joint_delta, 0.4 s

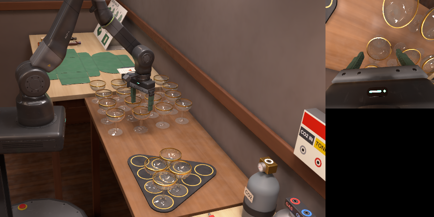R joints -16 39 97 0 44 -21, 506 58 131, 0 0 -100, -61 80 0, 96. Torso joints 483. Base. Camera 288 -1489 908, 18 87 -45, 98 -17 6

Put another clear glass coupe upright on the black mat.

R502501500500498500500 B500500500
